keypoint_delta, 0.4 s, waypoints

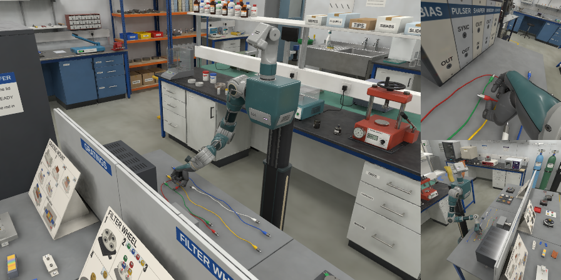R -159 924 1414, -29 90 -32, -75 -1 66, 11, tips 18 28 106, 17 66 108, 6 43 74, -10 41 65, -21 39 60. Base. Camera 946, 0 42 91, 100 -1 0

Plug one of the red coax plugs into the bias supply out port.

R491527501505500499508500490t500500500i500500500m500500500r500500500l500500499 B500500500
